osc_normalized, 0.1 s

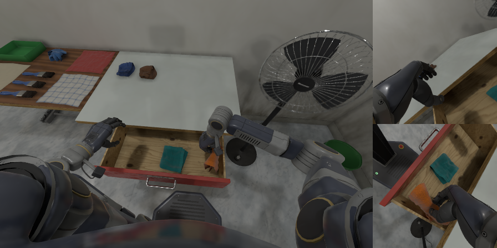R 367 -105 812, -1 -55 -84, 0 84 -55, 5, tips 17 39 123, 21 59 126, 4 59 125, -13 53 122, -27 55 110. L 357 308 927, 51 -13 -85, -83 20 -52, 59, tips 14 -10 124, 21 -84 126, 4 -84 125, -12 -84 122, -27 -87 109. Base. Head 5 57. Camera 102 6 1433, 54 5 -84, 9 -100 0

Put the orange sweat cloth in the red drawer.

[-0.001, -0.001, -0.029, -0.013, 0.002, 0.007, 1.00, 0.000, 0.006, -0.004, -0.002, -0.010, -0.004, 0.000, 0.000, 0.000, 0.000, 0.000, 0.000, 0.000, 0.000, 0.000, 0.000, 0.000, 0.000, 0.000, 0.000, 0.000, -0.24, 0.000, 0.000, 0.000, 0.000, 0.000, 0.000, 0.000, 0.000, 0.000, 0.000, 0.000, 0.000, 0.000, 0.000, 0.000, 0.000, 0.000, 0.000, 0.000, 0.000]
